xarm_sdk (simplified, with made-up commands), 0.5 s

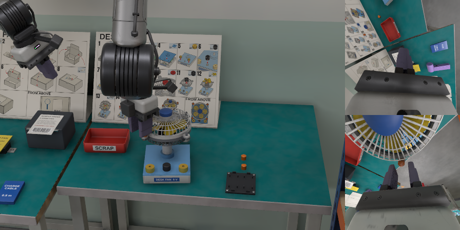R 73 -135 164, 0 0 -100, 14 -99 0, 28. L -90 32 313, 36 -12 -92, -92 -21 -33, 0. Base. Camera -536 -1152 873, 50 71 -49, 81 -59 -3
right.set_servo_cartesian([73.4, -134.7, 163.8, 179.9, 0.1, 8.1])
right.set_gripper_position(252)
left.set_servo_cartesian([-90.2, 31.7, 313.3, -160.4, -10.9, -81.0])
left.set_gripper_position(0)
base.move(0.0, 0.0, 0.0)

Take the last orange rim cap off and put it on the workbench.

right.set_servo_cartesian([72.7, -134.7, 151.1, 180.0, 0.0, 8.2])
right.set_gripper_position(0)
left.set_servo_cartesian([-90.1, 31.7, 313.2, -160.4, -10.9, -81.0])
base.move(-0.2, 0.1, 0.0)
